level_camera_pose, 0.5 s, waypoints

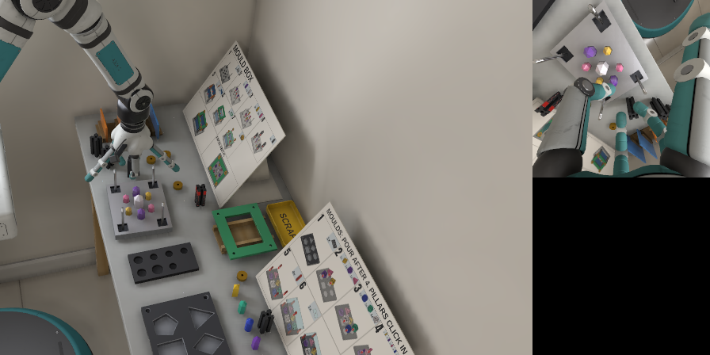R -174 1211 1135, -4 100 0, -33 -1 94, 41, tips 0 -28 147, 113 -36 129, 17 23 147, -17 23 146, -113 -37 129. Base. Camera 1335, 11 72 68, 99 -15 0
R456803534496600500467499594041t500500500i500500500m500500500r500500500l500500500 B500500500

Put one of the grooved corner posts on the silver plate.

R455803553499600500503500600041
